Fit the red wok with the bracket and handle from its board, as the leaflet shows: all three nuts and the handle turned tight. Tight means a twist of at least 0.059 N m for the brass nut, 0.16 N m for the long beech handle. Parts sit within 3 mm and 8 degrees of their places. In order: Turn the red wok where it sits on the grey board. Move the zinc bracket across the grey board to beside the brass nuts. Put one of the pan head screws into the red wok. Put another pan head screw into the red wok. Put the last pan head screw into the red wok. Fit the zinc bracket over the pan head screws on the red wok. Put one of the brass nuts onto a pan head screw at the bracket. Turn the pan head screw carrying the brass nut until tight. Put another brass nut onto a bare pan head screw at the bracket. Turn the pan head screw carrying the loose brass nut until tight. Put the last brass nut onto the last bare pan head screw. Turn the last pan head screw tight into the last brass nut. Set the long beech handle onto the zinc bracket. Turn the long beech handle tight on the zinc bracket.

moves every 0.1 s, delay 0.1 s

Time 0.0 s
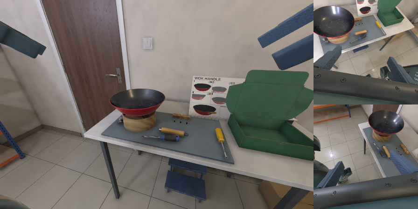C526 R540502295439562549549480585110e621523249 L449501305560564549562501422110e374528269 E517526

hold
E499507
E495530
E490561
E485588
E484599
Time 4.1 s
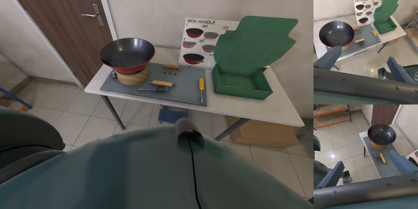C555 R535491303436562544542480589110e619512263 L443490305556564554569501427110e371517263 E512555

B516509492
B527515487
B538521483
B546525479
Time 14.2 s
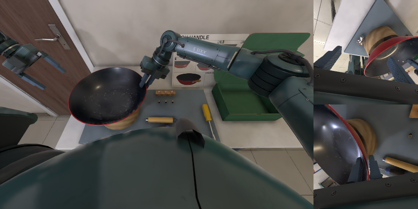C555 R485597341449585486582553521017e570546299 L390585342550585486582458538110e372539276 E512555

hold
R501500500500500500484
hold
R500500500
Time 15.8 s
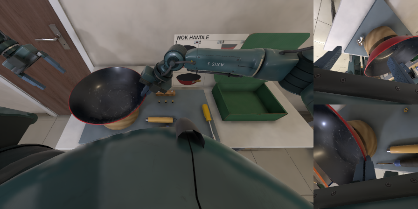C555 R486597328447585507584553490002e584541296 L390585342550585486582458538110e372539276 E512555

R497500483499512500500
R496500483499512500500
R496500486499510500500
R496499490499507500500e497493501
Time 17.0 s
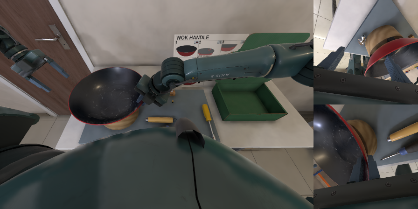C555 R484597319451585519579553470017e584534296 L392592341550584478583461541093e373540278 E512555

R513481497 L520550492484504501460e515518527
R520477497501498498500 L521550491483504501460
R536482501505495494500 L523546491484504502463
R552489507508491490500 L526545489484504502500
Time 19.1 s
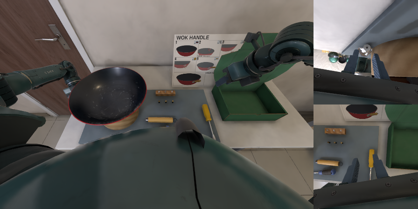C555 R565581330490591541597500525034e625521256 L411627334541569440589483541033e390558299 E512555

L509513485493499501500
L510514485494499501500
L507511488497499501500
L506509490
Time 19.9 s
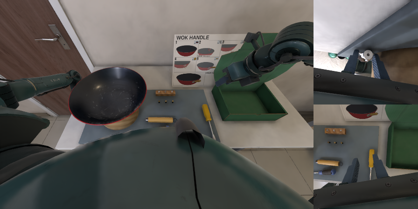C555 R565581330490591541597500525034e625521257 L415634326541565436589488544033e389561297 E512555

L500500500500500500466
hold
hold
L499500500
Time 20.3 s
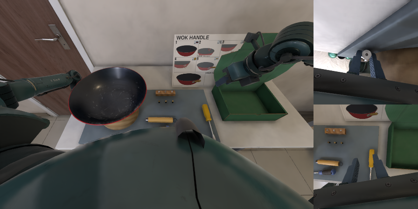C555 R565581330490591541597500525034e625521257 L415634326541565436589488544020e389561297 E512555

hold
hold
hold
L497497502
L493493505
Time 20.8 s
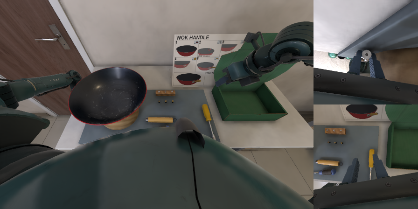C555 R565581330490591541597500525034e625521257 L415634327541565436589488544020e389561297 E512555

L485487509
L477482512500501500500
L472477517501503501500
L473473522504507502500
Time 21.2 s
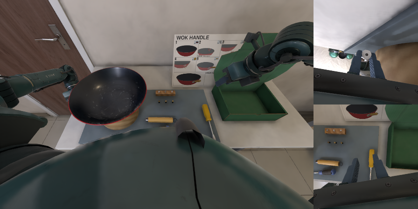C555 R565581330490591541597500525034e625521257 L407628331540565436589488543020e390560298 E512555

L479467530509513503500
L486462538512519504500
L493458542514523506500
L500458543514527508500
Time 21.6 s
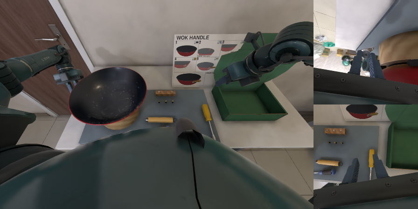C555 R565581330490591541597500525034e625521257 L400613344524576439597488522015e394553305 E512555

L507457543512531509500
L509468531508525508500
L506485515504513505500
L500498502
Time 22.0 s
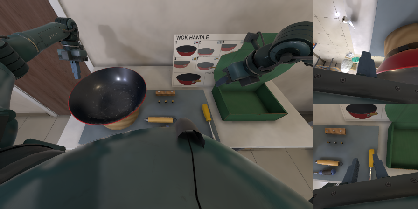C555 R565581330490591541597500525034e625521256 L402597359493585449599499484000e401544313 E512555

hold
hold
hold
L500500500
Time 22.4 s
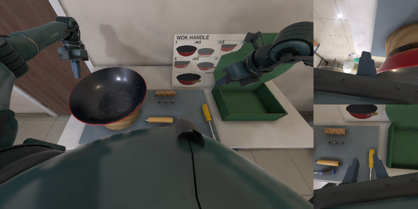C555 R565581330490591541597500525034e625521257 L402597359492585449598499483000e402543313 E512555

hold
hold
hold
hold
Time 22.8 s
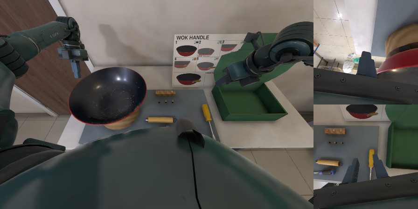C555 R565581330490591541597500525034e625521257 L402597359492585449599499483000e402543313 E512555

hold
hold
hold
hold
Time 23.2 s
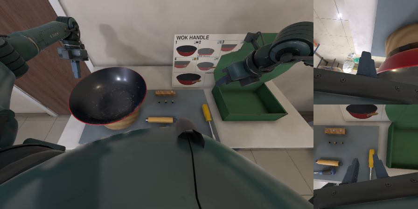C555 R565581330490591541597500525034e625521257 L402597359492585449599499483000e402543313 E512555

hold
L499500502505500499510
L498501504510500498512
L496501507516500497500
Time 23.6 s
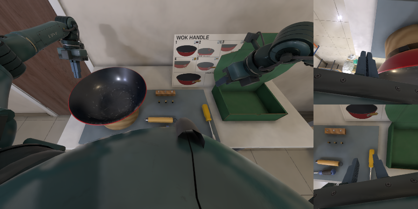C555 R565581330490591541597500525034e625521256 L402597360493588453598499483006e401543312 E512555

L495501509520500497509
L495500510522500496500
L496500510523500496508
L496499511523500496500
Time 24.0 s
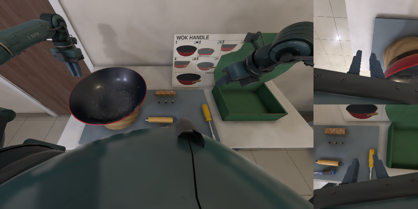C555 R565581330490591541597500525034e625521257 L400598364497598481598500482024e389542303 E512555

L495499511523500496508
L495499510523500496500
L496497510522500496504
L497497508517501496500
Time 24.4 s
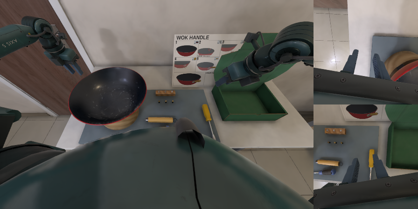C555 R565581330490591541597500525034e625521257 L398597368502599515598500483039e379541289 E512555

L498498506513501497500
L499499503507500499500
hold
hold
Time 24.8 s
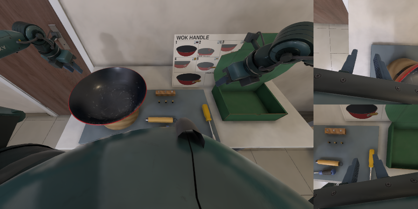C555 R565581330490591541597500525034e625521257 L397596370505595530598501482040e375540282 E512555

hold
L492501495
L482501490501500499500
L471500484502500499500
L464499479
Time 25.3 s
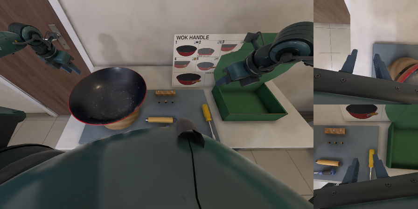C555 R565581330490591541597500525034e625521256 L393597368505595531598500482040e373539279 E512555

L460499477502500500500
L461500478
L460500477501500500500
L461500477502500500500
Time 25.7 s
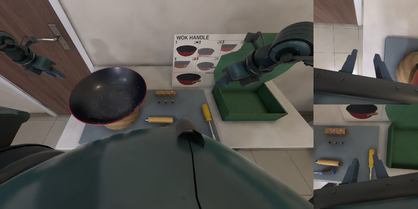C555 R565581330490591541597500525034e625521257 L377596359506594533598500482040e370536267 E512555

L460500477
L462500478501500499500e497499480
L468500482501500499500e499500484
L478500487501500500500
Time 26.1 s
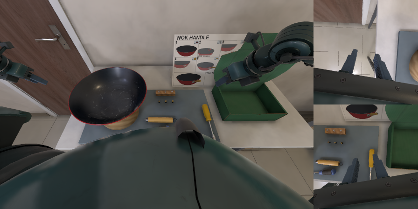C555 R565581330490591541597500525034e625521257 L360596350507593536598500482040e368534257 E512555

L489500493
hold
hold
L499501490499498500500
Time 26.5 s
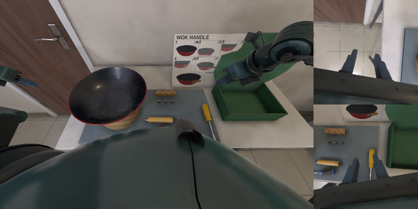C555 R565581330490591541597500525034e625521257 L354596346507593537598500482040e368533254 E512555

L499500478497497500500
L498500463494495500500
L498500454492494500500
L497500450492493500500e504489465
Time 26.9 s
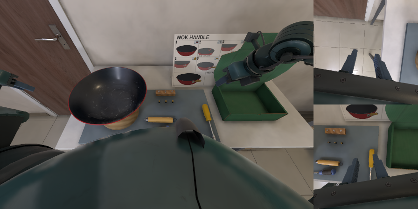C555 R565581330490591541597500525034e625521256 L354596337505594532599499486040e368531248 E512555

L497500449492493500500e505491467
L497500450492493500500e507490468
L498500450492493500500e509488468
L497500449492493501500e510487471
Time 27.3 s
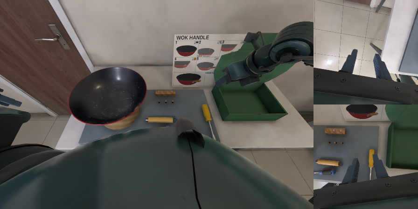C555 R565581330490591541597500525034e625521257 L352597316502598522600499497040e370526234 E512555

L497500451492493500500e511487473
L498501460493495500500e510490478
L499500471495496500500
L499500485497498500500
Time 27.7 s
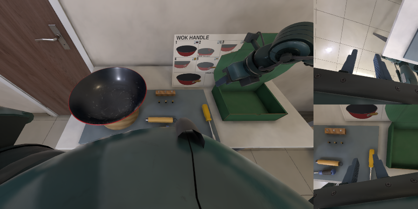C555 R565581330490591541597500525034e625521257 L351597295500599511600500506040e374521222 E512555

hold
hold
hold
L505498513502502500500
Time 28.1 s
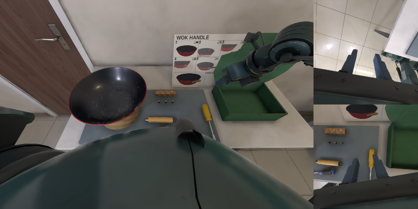C555 R565581330490591541597500525034e625521257 L351597291499600509600500508040e375520220 E512555

L511496527505504500500
L517494543508506500500
L521492554511507499500e490512522
L523491560512508499500e489515527
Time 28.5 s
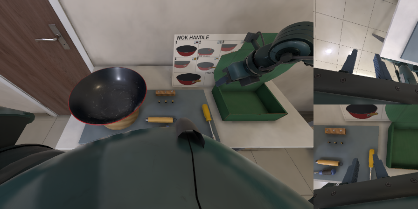C555 R565581330490591541597500525034e625521257 L355595302500599515600500503040e373521224 E512555

L523491560512508499500e490513530
L524492560511509499500e491513533
L526493559511509499500e493512534
L527495558512508499500e495512536
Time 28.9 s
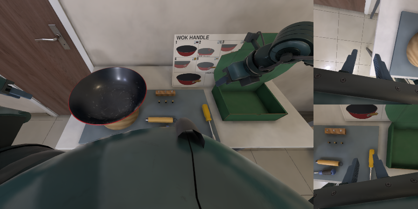C555 R565581330490591541597500525034e625521257 L365592328505595531600498490040e369527237 E512555

L528497557511508498500e497512538
L530497557511509498500e499512539
L531499556511509498500
L532500555510508497500
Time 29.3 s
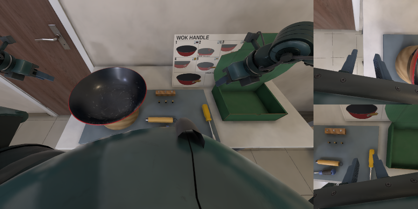C555 R565581330490591541597500525034e625521257 L378590353512588545597499477040e368533254 E512555

L533501553510508497500
L534501554510509497500
L532502552510508497500
L526502542508506498500
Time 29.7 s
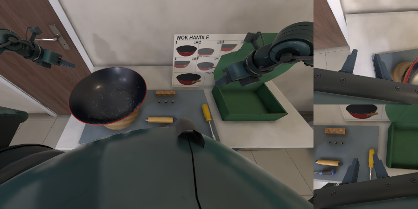C555 R565581330490591541597500525034e625521257 L392590377522580556593499464040e371538273 E512555

L519501530506505499500
L509500515
L503500505
L500500500
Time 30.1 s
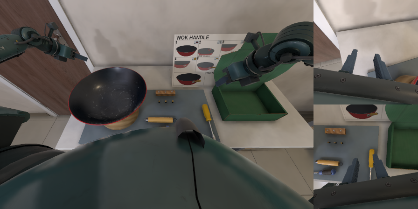C555 R565581330490591541597500525034e625521256 L401590390528575560591500458040e376541283 E512555

hold
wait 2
L499501499
hold
hold
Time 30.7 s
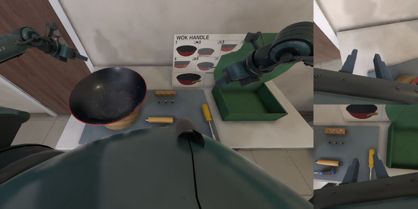C555 R565581330490591541597500525034e625521257 L401590390528575560591500458040e376541284 E512555

hold
L489499491497498501500
L476497480493496502500
L461494469489494503500
L452493461485492505500
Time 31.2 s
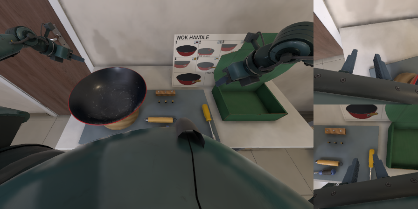C555 R565581330490591541597500525034e625521256 L396590386525578557592500460040e374540280 E512555

L447493456483491505500
L448493454483491505500
L451494452482491505500
L455495450482491505508
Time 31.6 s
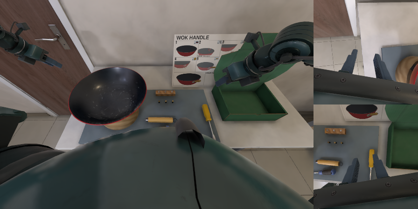C555 R565581330490591541597500525034e625521257 L374587368513591540596498473040e371537271 E512555

L457498446481492504500
L461500443480493503517
L466501440480493503500e496498483
L469502437479493502509e497499482
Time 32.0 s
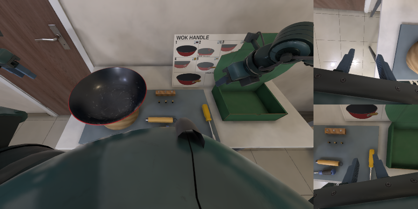C555 R565581330490591541597500525034e625521257 L356586345505599515599498485056e369535264 E512555

L472503435479494501500e498497482
L473504434479494501509e498496483
L474504433478494501500
L474503435478494501509
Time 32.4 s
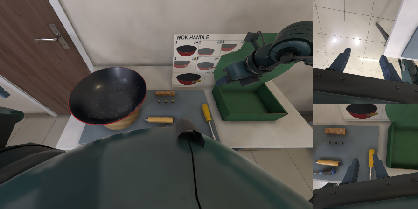C555 R565581330490591541597500525034e625521257 L344587317503599485600497495074e368533255 E512555

L474502434478494501500
L475502436479494501505
L480502448483496501500e502486494
L486501462488497501500e501486499
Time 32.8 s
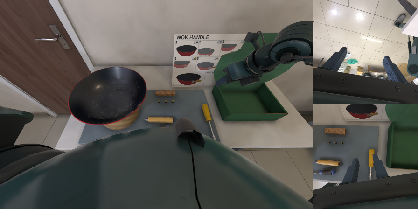C555 R565581330490591541597500525034e625521257 L333588289504590456600498505088e368530250 E512555

L493500481494498501500e500493501
hold
hold
hold
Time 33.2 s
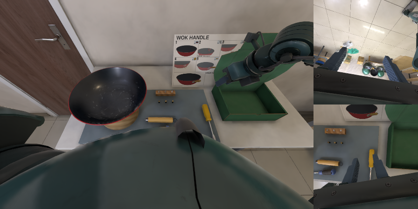C555 R565581330490591541597500525034e625521257 L329588279505584446600500509088e368526250 E512555

L500500500
hold
L501504501500497500500
L504511503500491500500
L508521506500484501500
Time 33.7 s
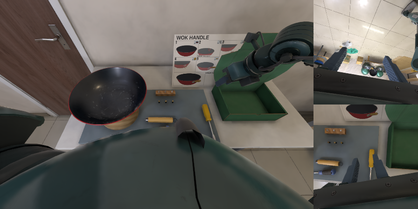C555 R565581330490591541597500525034e625521257 L329590280507584446599500512088e368527250 E512555

L511530507501478501500
L513536509502473501500
L513537510502471502500
L513536510501472502500
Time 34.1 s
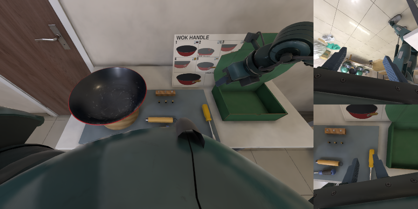C555 R565581330490591541597500525034e625521257 L334603283523585453589501545088e368531256 E512555

L514536510501472502500
L513536510501472502500
L512536510501472502500
L512536510502472502500
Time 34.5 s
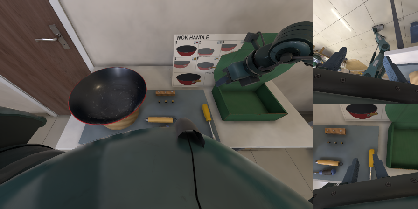C555 R565581330490591541597500525034e625521257 L339619288538586467563502578088e369536263 E512555

L512537511502472502500
L511536511501472501500
L511537512501472501500
L510533510502474502500
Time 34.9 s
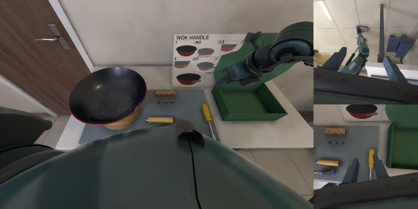C555 R565581330490591541597500525034e625521257 L344634293547587486525502597088e370541268 E512555

L508525507501480502500
L504515505501488501500
hold
L500501501500499500500
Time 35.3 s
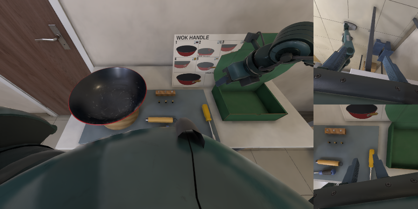C555 R565581330490591541597500525034e625521257 L347644296547588499500500600088e371546271 E512555

hold
hold
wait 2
L501499501
hold
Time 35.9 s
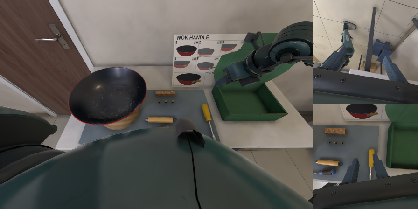C555 R565581330490591541597500525034e625521257 L347644296547588499500501600088e371546271 E512555

hold
hold
B497500500
B487499500
B474499500
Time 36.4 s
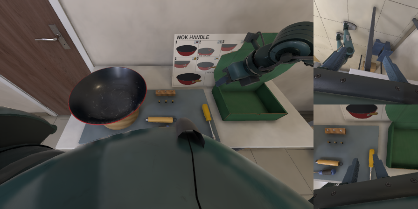C555 R565581330490591541597500525034e625521257 L347644296547588499500501600088e371545271 E512555

B461498500
B450497500
B442497499
B439497499
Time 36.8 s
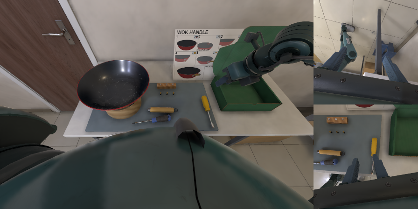C555 R565581330490591541597500525034e626521259 L347644296547588499500501600088e372546274 E512555

B438496500
B440496500
B447497500
B456498499
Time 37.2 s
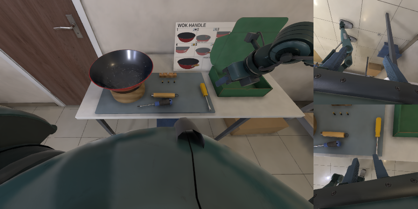C555 R565581330490590541597500525034e626522260 L347643296547588500500500600088e372546274 E512555

B468498500
B481499500
hold
hold
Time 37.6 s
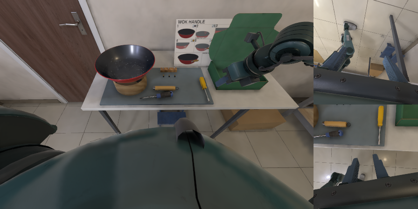C555 R565581330490590541597500525034e625522258 L347643296547588500500500600088e371546272 E512555

B500500500
L501501501
L503504502501500500500
L508511508502500501500
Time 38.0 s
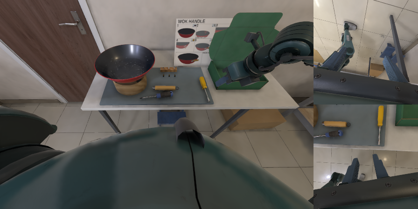C555 R565581330490591541597500525034e625521257 L347644297547588500500500600088e371546271 E512555

L514519513502499501500
L520526517503498501500
L526533519504498501500e505516506
L533539519504497501500e505520504
